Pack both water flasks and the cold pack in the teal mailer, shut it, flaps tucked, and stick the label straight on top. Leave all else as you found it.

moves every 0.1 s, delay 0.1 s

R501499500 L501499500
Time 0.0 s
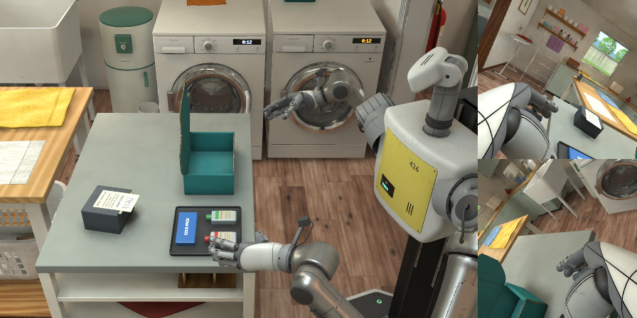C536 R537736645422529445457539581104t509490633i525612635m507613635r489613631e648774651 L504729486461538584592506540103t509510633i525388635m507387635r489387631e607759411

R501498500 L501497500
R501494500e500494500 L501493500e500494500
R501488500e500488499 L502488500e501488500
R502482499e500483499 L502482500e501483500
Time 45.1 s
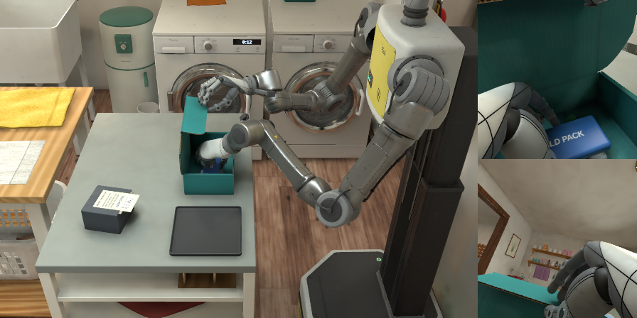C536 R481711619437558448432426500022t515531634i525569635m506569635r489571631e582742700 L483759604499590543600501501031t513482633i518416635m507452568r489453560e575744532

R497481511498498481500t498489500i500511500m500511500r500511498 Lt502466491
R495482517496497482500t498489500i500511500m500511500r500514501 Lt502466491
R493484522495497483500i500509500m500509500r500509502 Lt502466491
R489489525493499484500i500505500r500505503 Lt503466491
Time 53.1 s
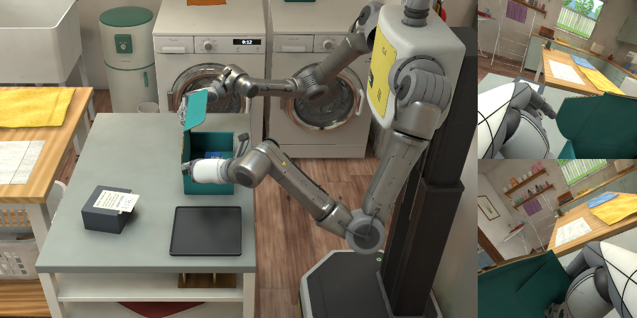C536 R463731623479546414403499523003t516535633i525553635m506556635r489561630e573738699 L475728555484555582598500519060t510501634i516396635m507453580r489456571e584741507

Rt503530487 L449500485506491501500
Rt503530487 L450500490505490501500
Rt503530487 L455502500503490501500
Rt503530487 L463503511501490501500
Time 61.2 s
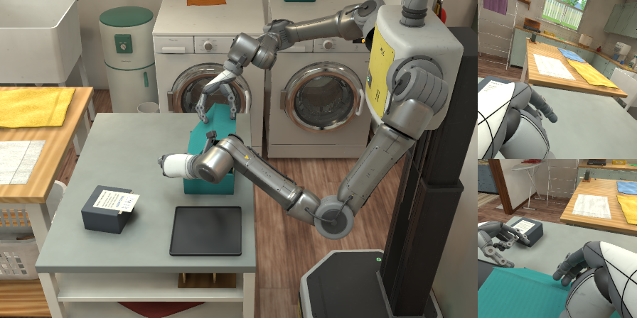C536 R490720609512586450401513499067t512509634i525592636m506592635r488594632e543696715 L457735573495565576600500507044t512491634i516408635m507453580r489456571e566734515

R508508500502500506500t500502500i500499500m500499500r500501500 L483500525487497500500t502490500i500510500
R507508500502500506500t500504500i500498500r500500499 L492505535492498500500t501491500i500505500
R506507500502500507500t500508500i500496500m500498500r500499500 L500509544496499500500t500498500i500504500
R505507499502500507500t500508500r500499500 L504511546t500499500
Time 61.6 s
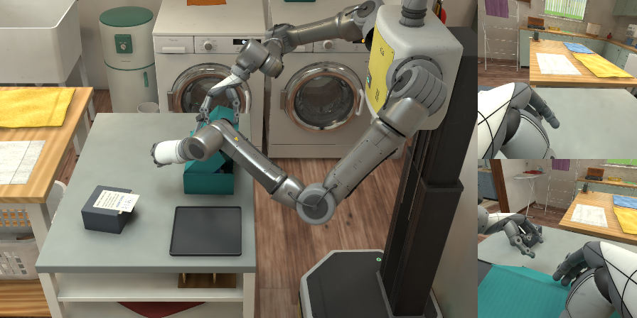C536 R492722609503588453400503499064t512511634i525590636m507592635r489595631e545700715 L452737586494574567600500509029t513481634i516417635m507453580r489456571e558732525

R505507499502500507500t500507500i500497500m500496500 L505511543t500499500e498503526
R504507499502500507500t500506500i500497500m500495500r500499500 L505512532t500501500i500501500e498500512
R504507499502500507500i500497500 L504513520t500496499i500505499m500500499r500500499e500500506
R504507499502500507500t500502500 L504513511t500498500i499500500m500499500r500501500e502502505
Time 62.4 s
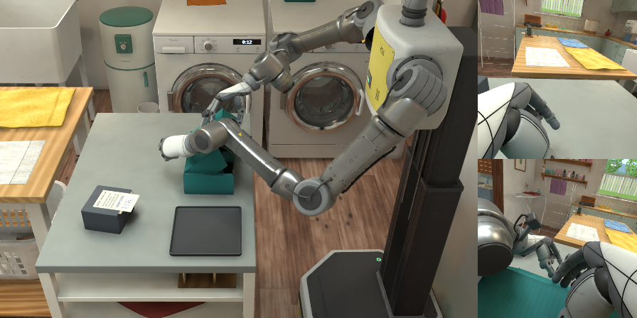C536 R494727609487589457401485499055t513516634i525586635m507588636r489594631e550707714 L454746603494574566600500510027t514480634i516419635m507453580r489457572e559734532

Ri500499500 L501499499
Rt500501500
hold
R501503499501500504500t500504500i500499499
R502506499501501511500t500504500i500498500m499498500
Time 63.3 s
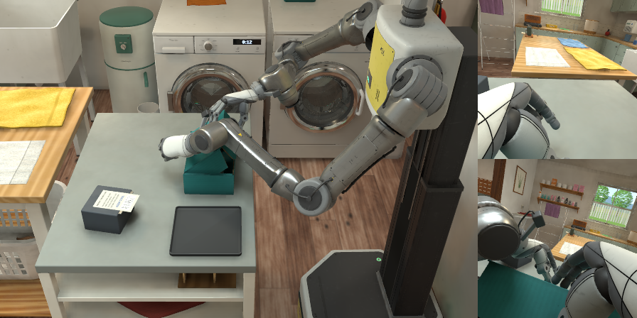C536 R494730609462583459409458500048t513519634i524583635m506585635r489594631e558718714 L454746603494574567600500510027t514480634i516419635m507453580r489457572e559734532

R501509499501501519500t500504500i500498500
R501510499502501519500t500503500r500499500e519518496
R503513498503502518500t499502500e517517494
R507517497504504517500t500504500i500497500m500497500e517519490
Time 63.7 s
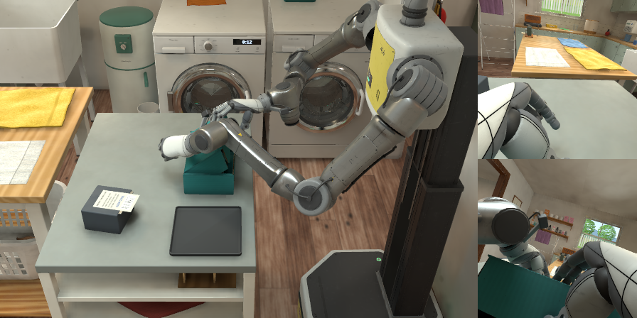C536 R494734609440571463424436500044t514522634i525582635m507583635r489592631e566726712 L454746603494574567600500510027t514480634i516419635m507453580r489457572e559733532

R508517498505504511500t500503500i500498500m500498500r500499500e513517490
R507512498504503500500t499497500i500502500m500501500e504509492
R505507498503502491500t499492500i500507500m500506500r500498500
R505505499502502485500t498491500i500508500m500506500
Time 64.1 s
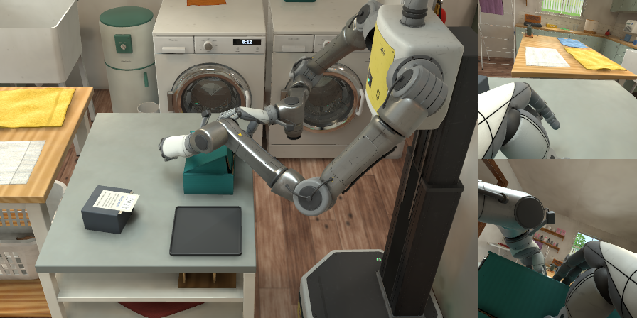C536 R497739609436571470426433500049t513519634i525584635m507585635r489591631e569730709 L454746603494574567600500510027t514479634i516419635m507453580r489457572e559734532

R506507499502502483500t499491500m500505500
R507512498502501484500t499496500i500503500m500502501e492498495
R507516499502501488500i500501500e495499496
R505519499502501492500e500501497
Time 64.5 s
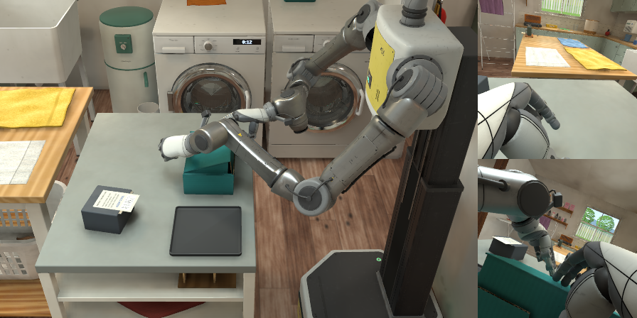C536 R500744609453584473413451500063t512512634i525590635m507592636r489591631e567730707 L454746603494574567600500510027t514479634i516419635m507453580r489457572e559734532

R503517499501501496500e502503498
R502512500m499499500r500499500
R502506500500500499500m499498500
R502499500
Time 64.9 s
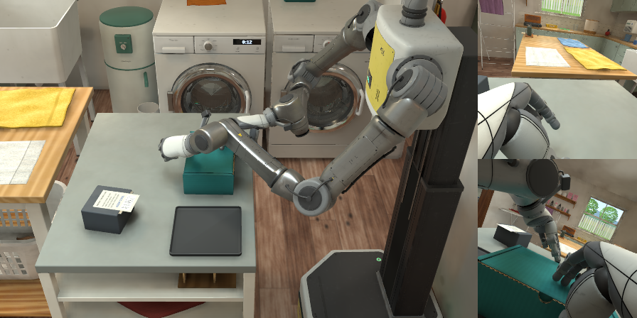C536 R501750609456586474411455500063t512512634i525590635m506592636r489591631e568731706 L454746603494574567600500510027t514479634i516419635m507453580r489457572e559734532

R503490500m500497499
R504480499
R504480499
R503489499m500501500
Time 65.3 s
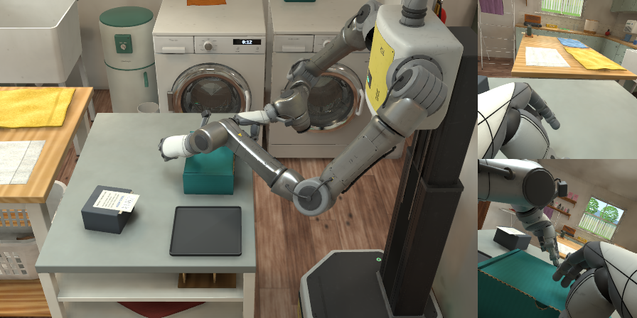C536 R502744609456586474411455500062t512512634i525590635m506589635r489590631e567731706 L454746603494574567600500510027t514479634i516419635m507453580r489457572e559734532

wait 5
R501499499
hold
hold
hold
R501490511t501504500i500496500m500497500r500497500e498491512 L498488486498500503500t501496500i500503500
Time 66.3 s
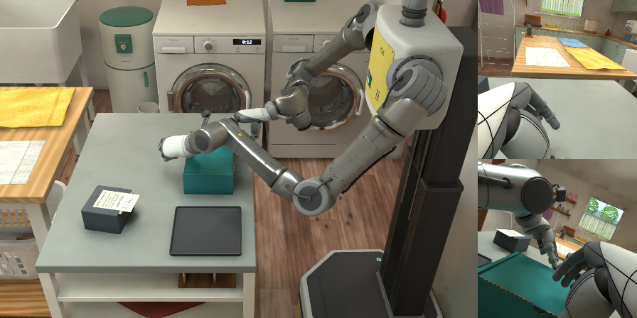C536 R502744608456586474411455500062t512512634i525590635m506590635r489590631e566731706 L454746603494574567600500510027t514479634i516419635m507453580r489457572e559734532

R501482523t501507500i500493500m500493500r500493500e499484523 L496478471496500506500t501495500i500505500
R499480525500498500500t502510500i500490500m500490500r500490500 L496480463494500509500t501495500
R496483522499496499500t502511500i500489500m500489500r500489500 L496488460493500512500t501496500i500505500
R491487517498494497500t502510500i500489500m500489500r500489500 L496493457492500514500t500501500i500501500
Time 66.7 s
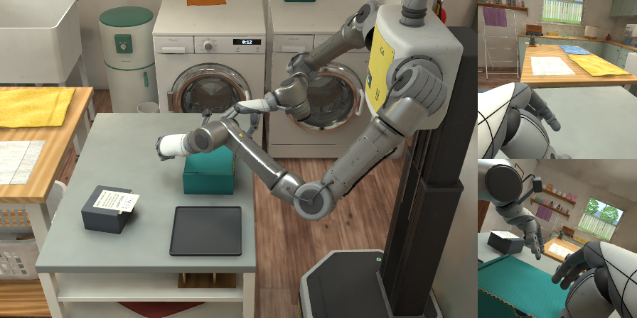C536 R501737617457586473411455498046t513520634i525582635m506582635r489582631e567723716 L452740590486578561599511509020t514475634i516423635m507453580r489457572e560732522

R487490513498493496500t501509500i500489500m500489500r500489500 L496497456491499515500t501492498i501509498m500500499r500500498
R485493511498491495500t501509500i500495500m500495500r500495500 L496499457490499515500t500499500i500501500m499500500r500500499
R484495510497490495500t500502500i500495500m500495500r500495500 L496500458490500515500t500497500i500502500
R482495509497489495500t500503500 L497503460490500515500t500490498i501510498m500500498r500500499
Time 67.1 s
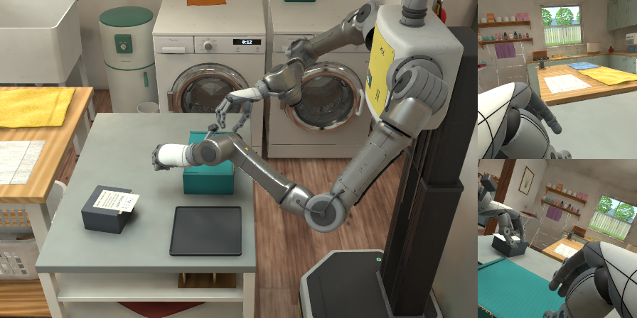C536 R496734622467588466409461489023t515531634i525570635m506571635r489571631e565712726 L449739571468581549594533507013t515471633i517428635m507453580r489457570e567734511

R482495509497489494500i500498500m500499500e491467518 L497505464491499516500t500501500i500499500m501500500r500500501
R482494509497490494500t501511497i499494498m500498499e490466515 L496508467491499516500t500493499i500506499m500500499r500500499
R482495509497490495500t500501500i500499500m500499500e490467512 L496511470490499515500t499506502i499494502m500500502r500500501
R482495509496489495500t500503500i500498500m500499500 L497513471490499515500t499504501
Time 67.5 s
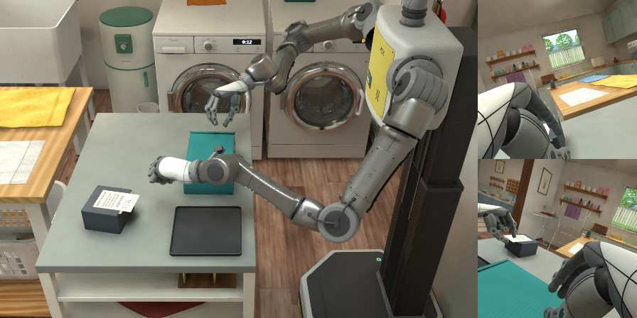C536 R488732626481589458408468476014t516536633i524565634m506568635r489568631e561698733 L446741555449578537584554501007t516466633i517432634m507453579r489457570e575736507

R482495509496489494500t500507498i500496499m500497499 L497513472490499516500
R482495509497489494500t500498500i500501500m500501500 L496513471490500516500
R483495508497490495500t499496501i500503501m500501501 L496512473492500515500
R490496505 L498508483495499509500
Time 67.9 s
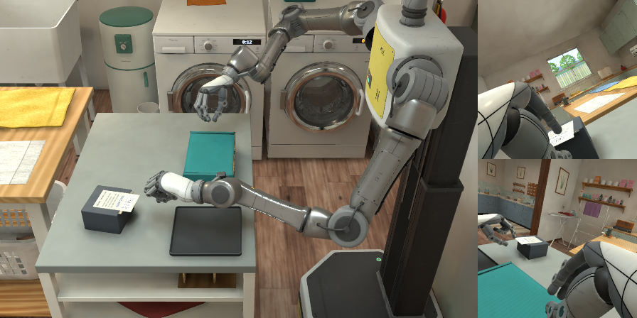C536 R480731629496587451411474462012t517538633i524565634m506567634r489568631e556682735 L444746542433569525570571491014t515471634i517428636m507453581r489457571e580740509

R497498502
R501499501500500500500
hold
L501500500
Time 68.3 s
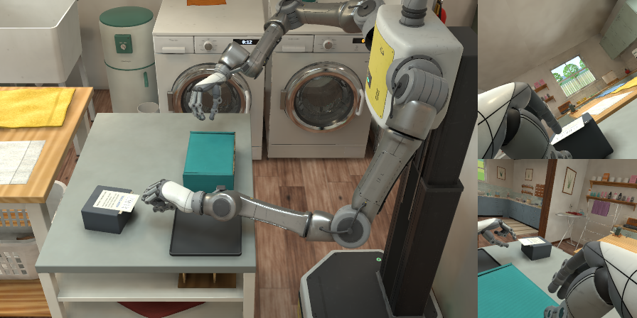C536 R479730630499587450412475460019t516533634i525568636m506568636r489568631e555680735 L443748540429567522566574489014t515471634i517428636m507453581r489457571e581741511

R501500499 L499500500
L487501502500499500500
L476501505500498500500t500498500i499503500
L474501506500498500500t501495500i500506500
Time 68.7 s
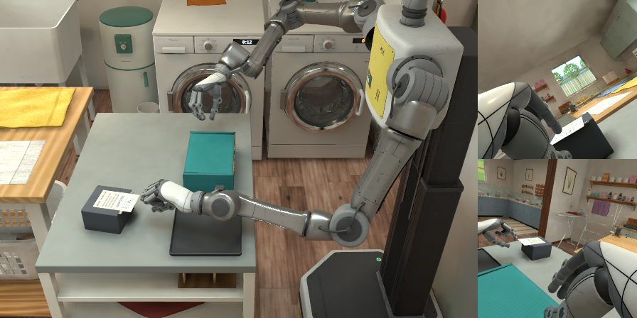C536 R479730630499587450412475460019t516533634i525568636m506568636r489568631e555680735 L439748540429567522566574490014t515471634i517428636m507453581r489457571e576740514

L480500505500498500500t501495500i500507500
L488499503t501495500i501507499
L495498500t501496500i501507499
L499498499t501496500i501506500
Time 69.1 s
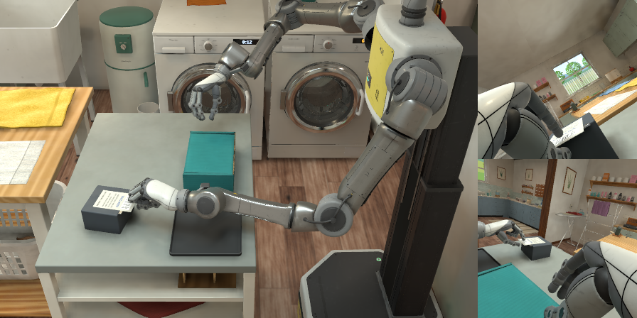C536 R478730630499587450412475460019t516533634i525568636m506568636r489568631e555681735 L431749542428567521567574492005t516466634i517436635m507453581r489457571e570738519

Lt500496500
L501499500t500496500i500504500
L501498500t500496500i500505499
L501497500t501496500
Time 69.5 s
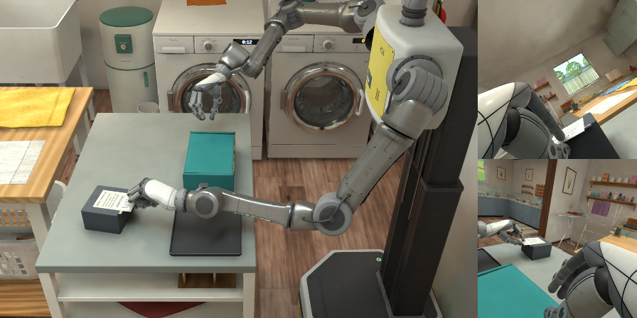C536 R479730630499587450412475460019t516533634i525568636m506568636r489568631e555681735 L431749542428567520567574492000t517462634i518441636m507453581r489457571e570738519

L501497499t500498499i500502499
Lt500494498i501505498m500500498r500500499
Lt501491497i502510497m500500496r500500497
L501499500t501490497i502511496
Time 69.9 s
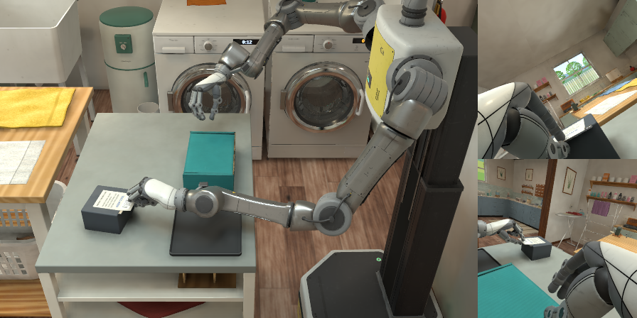C536 R479730630499587450412475460019t516533634i525568636m506568636r489568631e555680735 L431748542428567520567574492000t517460634i518443635m507453580r489457571e570738519

Lt501490497m500500496r500500497
L501498500t501490497i502511496m500500497r500500497
L499493500t501490496m500500497r500500497
L497486501t501490497m500500497r500500497
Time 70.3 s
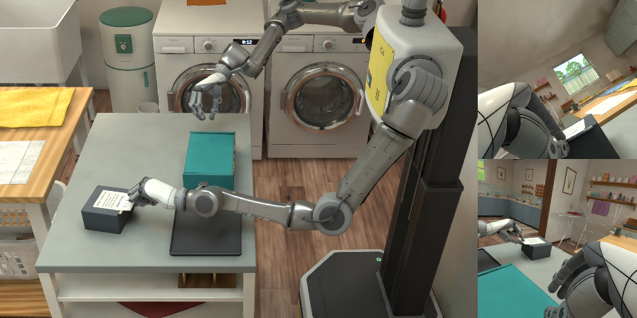C536 R479730630499587450412475460019t516533634i525568636m506568636r489568631e555681735 L431747542428567520566574492000t517459634i519444635m507453575r489456566e569738519

L495482501t500491497m500500497r500499497
L494479501t500492498i501510496m500500497r500499497
L493476502t500493498m500500497r500499497
L492474502
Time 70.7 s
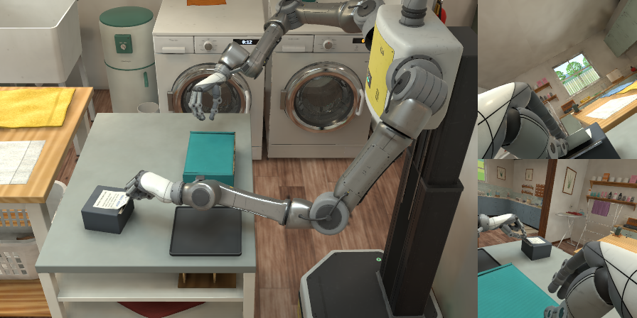C536 R479730630499587450412475460019t516533634i525568636m506568636r489568631e555681735 L428740542428567520566574492000t517457633i519445635m507453571r489456563e566735517

L494470502t500493497m500499498r500499498
L499467502
L510471509500499501500
L521478517500498502500
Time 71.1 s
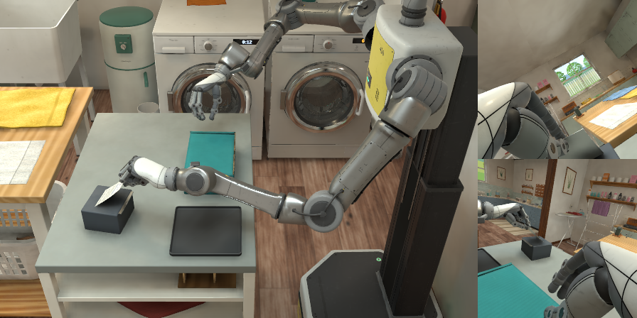C536 R479730630499587450412475460019t516533634i525568636m506568636r489568631e555680735 L426727544428567520566574492000t517457633i519445635m507452569r489454560e563732514

L531488527500498503500e518521520
L537495534500497504500e525526531
L539499537501497504500e529528540
L539500537501497504500e530525544
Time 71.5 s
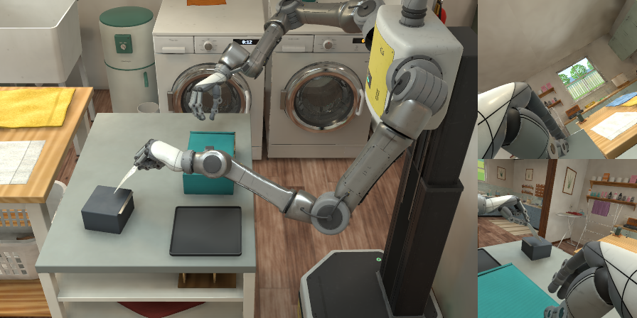C536 R479730630499587450412475460019t516533634i525568636m506568636r489568631e555680735 L439723556424563517563577494000t517457633i519445635m507452569r489454560e573742526

L538501536500497504500
L538500536500497504500e532518542
L539500537501497504500e530514532
L539501537501497504500e529511523
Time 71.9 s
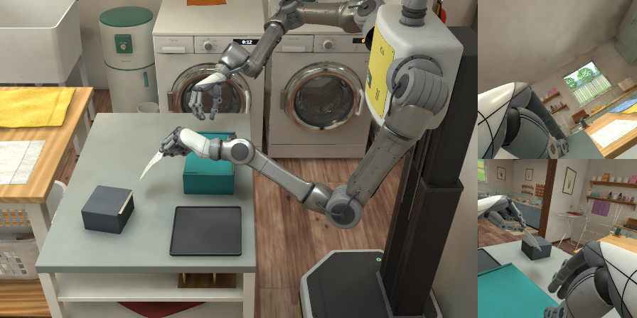C536 R479730630499587450412475460019t516533634i525568636m506568636r489568631e555680735 L455722572420559514559581498000t517457633i519445635m507452569r489454560e587751542

L539501537501497504500e527508518
L539500538501498504500e524507513
L539500538500498504500e520505507
L538501537500498504500e515503500
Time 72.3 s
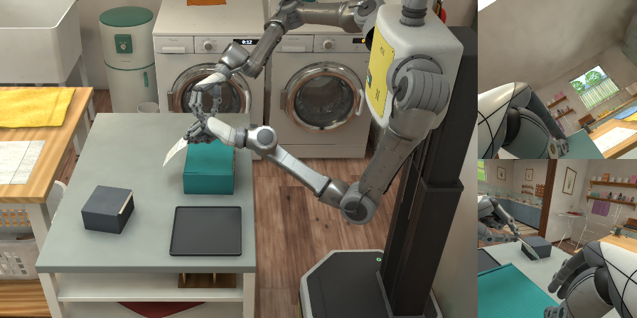C536 R479730630499587450412475460019t516533634i525568636m506568636r489568631e555681735 L471722588417554511555584501000t517457633i519445635m507452569r489454560e598754548

L538501537501497504500e508502494
L536501535501498503500e500501491
L523500522500499502500e496500493
L509500508
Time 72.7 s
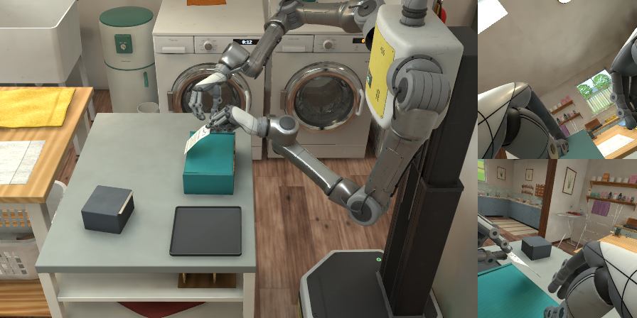C536 R479730630499587450412475460019t516533634i525568636m506568636r489568631e555681735 L486722603413550507550587504000t517457633i519445635m507452569r489454560e601755546

hold
hold
hold
hold
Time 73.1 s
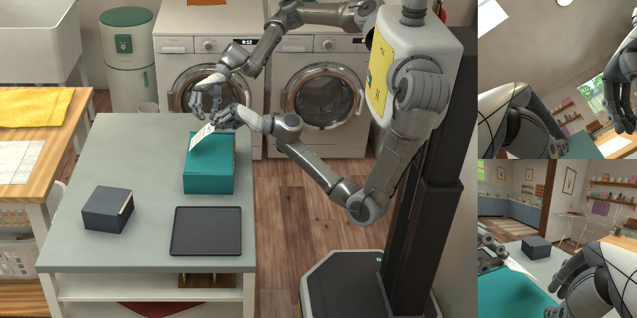C536 R479730630499587450412475460019t516533634i525568636m506568636r489568631e555681735 L487722604413549507550587504000t517457633i519445635m507452569r489454560e601754546

R501501493 L503512500502499502500e494498487
R500504487 L506524501504498503500e489497476
R499505483 L508526500503498502500e489497476
R499505483 L509522499e497498486
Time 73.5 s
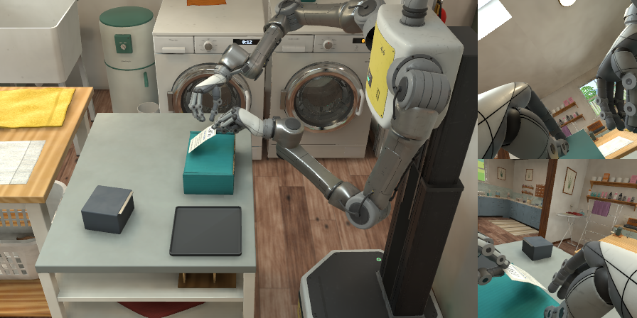C536 R478731627499587450412475460019t516533634i525568636m506568636r489568631e553684732 L488729605412547507547588508000t517457633i519445635m507452569r489454560e598754538

R500505484 L510518500500500497500e506501495
R500505485 L511517500500500494500e509502500
R500504485 L509515500500500493500e504501498
R500505484 L507515499500500492500e498499494
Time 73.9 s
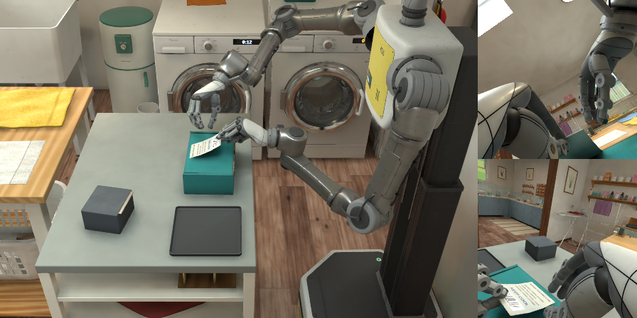C536 R478734620499587450412475460019t516533634i525568636m506568636r489568631e550688728 L492737605414551507552585508000t517457633i519445635m507452569r489454560e601754536

R499507482 L505513498499500493500e498499496
R499509479 L504509498500500494500
R500511477 L503504499
R501514477 L502501499500500499500
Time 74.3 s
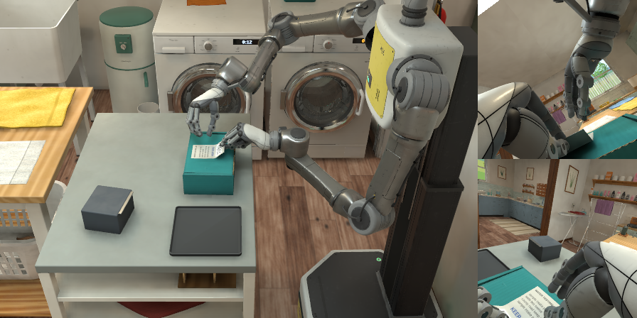C536 R477738612499587450412475460019t516533634i525568636m506568636r489568631e547695721 L494743605420559507560580508000t517457633i519445635m507452569r489454560e601754536

R501514484
R501514492
R501514497
R502512499
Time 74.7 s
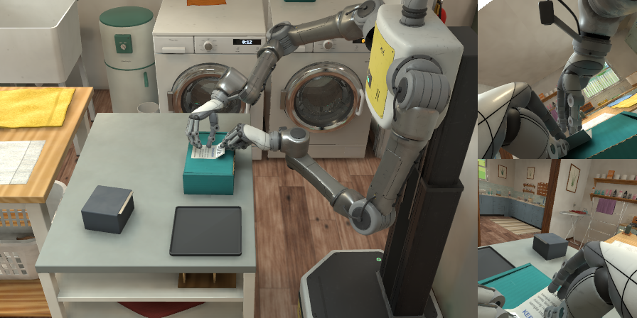C536 R477744607499587450412475460018t516534634i525568636m506568636r489568631e547701717 L494743605420559507560580508000t517457633i519445635m507452569r489454560e601754536

R502509500
hold
hold
L499496499500500494500t501496499i501505498e491499500
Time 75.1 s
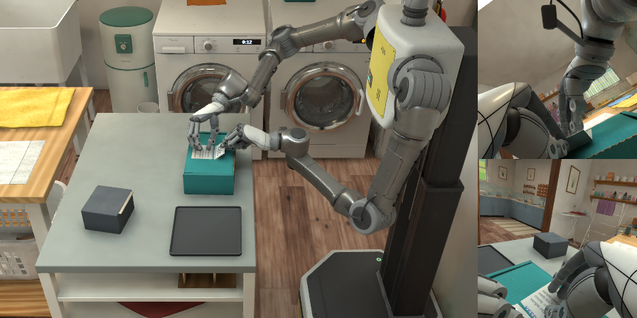C536 R477745607498586450412474460016t516535634i525568636m506568636r489569631e548702717 L494743605420559506560580508000t517458633i519445635m507452569r489454560e601754536

Rt499497501 L498495499499501487500t500501500i500501500e482496499
R500508499 L497495499498502484500i500499500e477494497
Rr499499501 L498496499498502484500t500501500e474492497
Rt499496501 L498496499498502484500t500501500i500498500e471491497
